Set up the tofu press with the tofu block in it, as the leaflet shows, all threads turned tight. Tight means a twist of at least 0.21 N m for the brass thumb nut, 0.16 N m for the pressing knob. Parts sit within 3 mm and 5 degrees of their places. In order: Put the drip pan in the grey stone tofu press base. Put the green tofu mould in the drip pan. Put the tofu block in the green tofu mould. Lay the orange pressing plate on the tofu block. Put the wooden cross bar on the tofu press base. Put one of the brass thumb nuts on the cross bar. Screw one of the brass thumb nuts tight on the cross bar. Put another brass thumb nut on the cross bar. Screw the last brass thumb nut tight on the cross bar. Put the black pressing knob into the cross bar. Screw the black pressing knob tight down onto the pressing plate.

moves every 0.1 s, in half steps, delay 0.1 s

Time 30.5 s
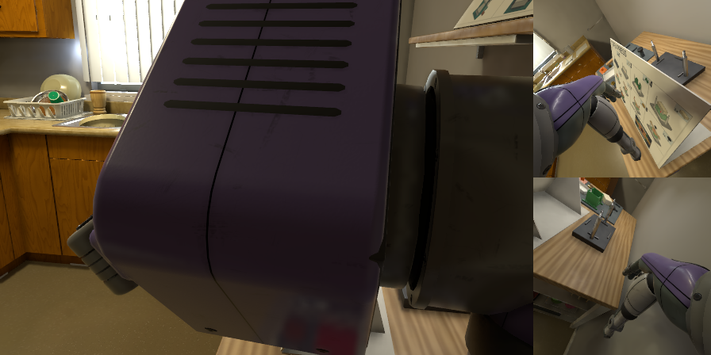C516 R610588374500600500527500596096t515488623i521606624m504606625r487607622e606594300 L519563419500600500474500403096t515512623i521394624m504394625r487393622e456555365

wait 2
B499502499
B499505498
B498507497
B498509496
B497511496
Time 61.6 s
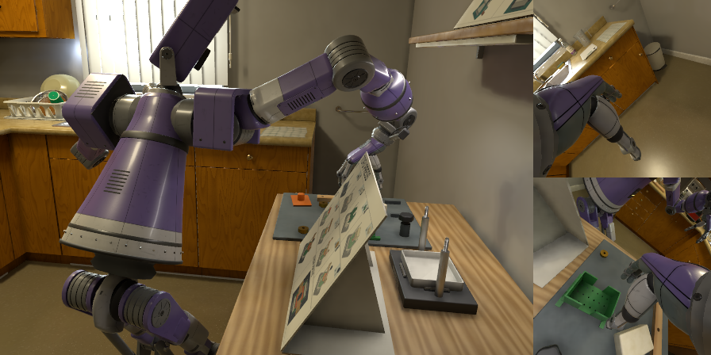C516 R567593536510599499401510513081t515499624i521594625m504595625r487596622e543507492 L417588640500600500462500407096t515512623i521394624m504394625r487393622e350585602

R502504500
R501522496
R500542490
R501552488
R502552492
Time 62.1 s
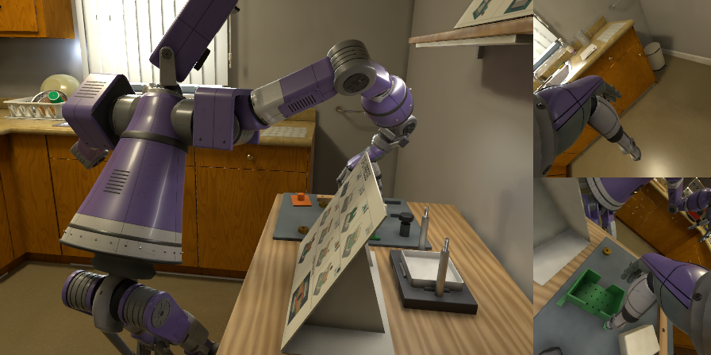C516 R567600535510599499401510513081t515499624i521594625m504595625r487596622e545511492 L417588640500600500462500407096t515512623i521394624m504394625r487393622e350585602

R500550498
R500542500
R500524500
hold
hold
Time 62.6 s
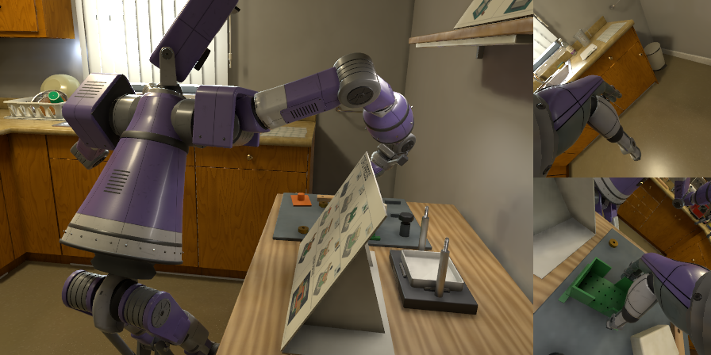C516 R567609534510599499401510512081t515499624i521594625m504595625r487596622e547516493 L417588640500600500462500407096t515512623i521394624m504394625r487393622e350585602

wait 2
Rt500505500i500494500m500495500r500495500
hold
Rt500505500i500494500m500495500r500495500
Rt500505500i500494500m500495500r500495500
Rt500505500i500494500m500495500r500495500
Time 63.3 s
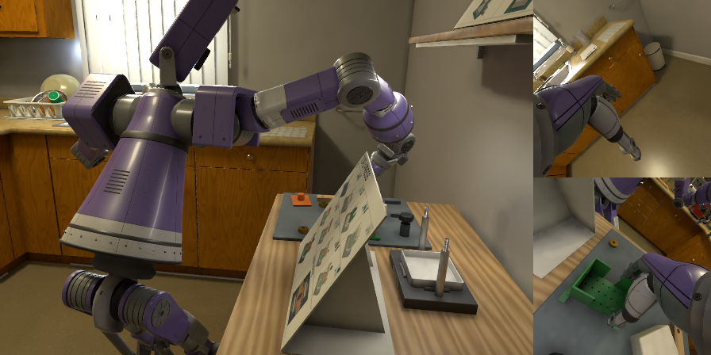C516 R567609534510599499401510513068t515505624i521587625m504588625r487589622e547516493 L417588640500600500462500407096t515512623i521394624m504394625r487393622e350585602

Rt500505500i500500501m500495500r500495500
Rt500499500i500501500m500499500r500495500
Rt500508500i500494500m500498500r500495500
Rt501517499i500489499m500496499r500498500
Rt501525498i500487499m500494499r500498500
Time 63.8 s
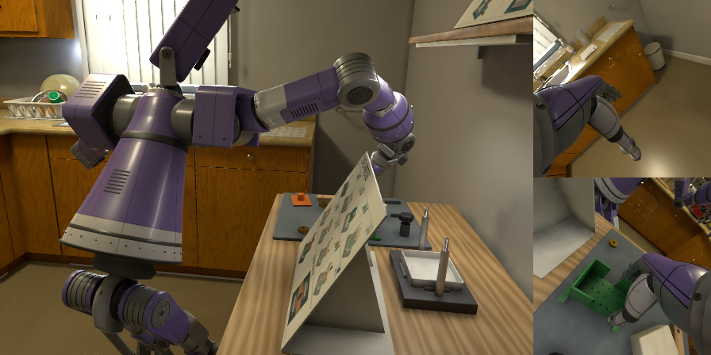C516 R567609534510599499401510512064t515506624i521585625m504585625r487585622e547516493 L417588640500600500462500407096t515512623i521394624m504394625r487393622e350585602

R500486498
R501462496500500502500t500525498i499487499m500493500r501497500
R507444477499498504500t500524498
R516440444500496508500m500493499
R524446419502494511500i500486499
R526452407502492511500
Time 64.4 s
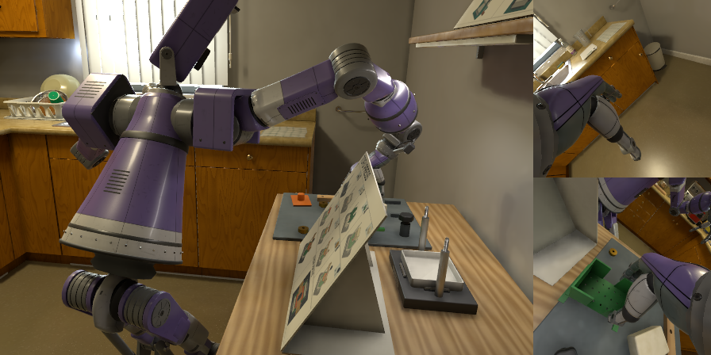C516 R569597526506600500401506511063t515507624i521585625m504585625r488585622e543510488 L417588640500600500462500407096t515512623i521394624m504394625r487393622e350585601

R525458403499492512500
R523464405499492512500
R516470399500494508500
R508474397499498506500
R498480397498504502500
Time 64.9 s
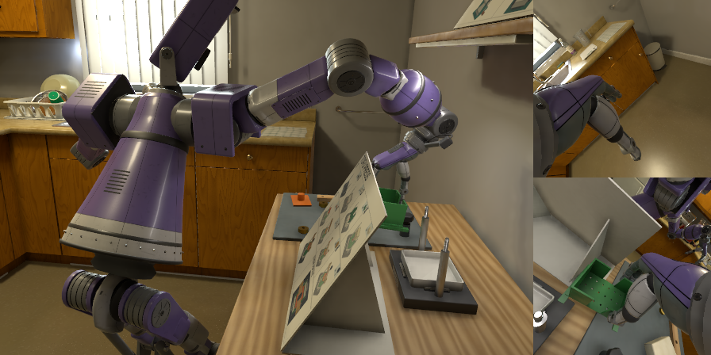C516 R575587499496600502400496505063t515507624i521585625m504585625r488585622e539508481 L417588640500600500462500407096t515512623i521394624m504394625r487393622e350585601

R489486397497510497500
R492494396497512495500
R509504400497512495500
R540512419497508493500
R573520448498502489500
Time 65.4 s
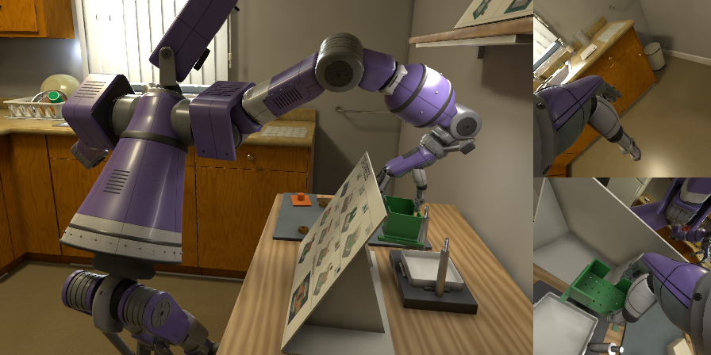C516 R576585472499600501401499514063t515507624i521585625m504585625r488585622e537509474 L416588640501600500462500407096t515512623i521394624m504394625r487393622e350585601

R576536478497500485500
R557558494495498485500
R529552500496498489500
R510526502
R502506500
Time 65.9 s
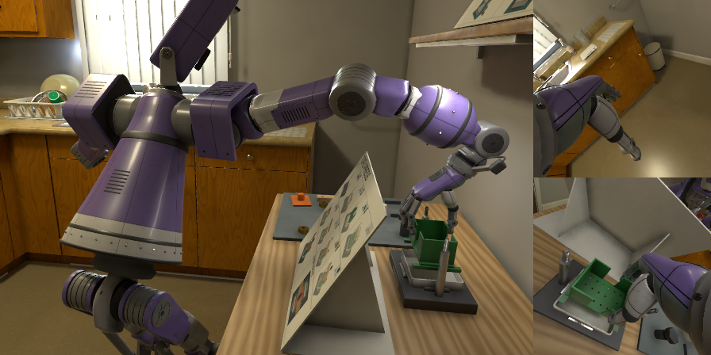C516 R590596467509600500401509513063t515507624i521585625m504585625r488585622e543521476 L417588640500600500462500407096t515512623i521394624m504394625r487393622e350585602

hold
hold
R500510502498500500500
R498520502496498499500
R498522500496498499500
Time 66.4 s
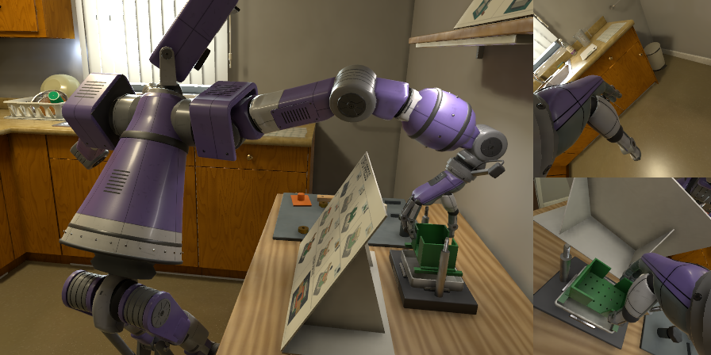C516 R590599467510599498401510512063t515507624i521585625m504585625r488585622e544522476 L417588640500600500462500407096t515512623i521394624m504394625r487393622e350585602

R500518500
R500510500
hold
hold
R500512500
R500522500
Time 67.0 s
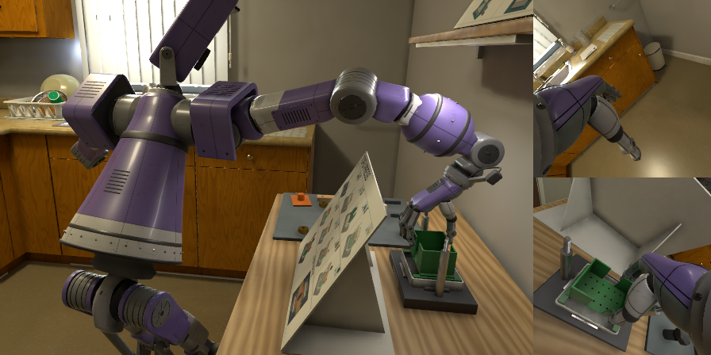C516 R590601467510599497401511512063t515507624i521585625m504585625r488585622e544523476 L417588640500600500462500407096t515512623i521394624m504394625r487393622e350585602

R502518500
hold
hold
Rt499518499i500490500m501495500r499498500
Rt500506500i500497500m500498500r500499500
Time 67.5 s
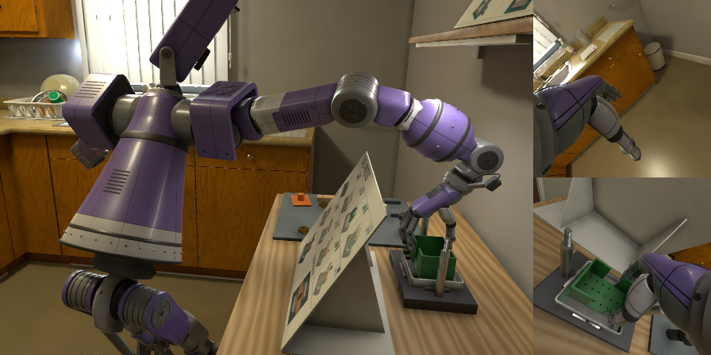C516 R590604467510599497401510512067t515504624i521586625m504586625r488586622e545525477 L417588640500600500462500407096t515512623i521394624m504394625r487393622e350585602

Rt500499500i500501500m500501500r500501500
Rt500499500i500501500r501502500
Rt500499500i500502500m500502500r500502500
Rt500498500i500502500m500503500r500503500
Rt500495500i500506500m500506500r500507500
Rt500494500i500507500m500507500r500507500
Rt500497500r500505500
Rm500502500
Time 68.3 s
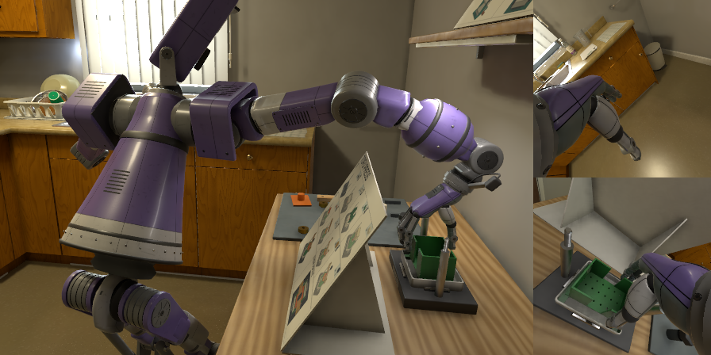C516 R590604467510599497401511512080t515499624i521594625m504594625r488594622e545525477 L417588640500600500462500407096t515512623i521394624m504394625r487393622e350585602

R500496500
R500476500
R498452502
R498428508500498500500
R497410516502494500500
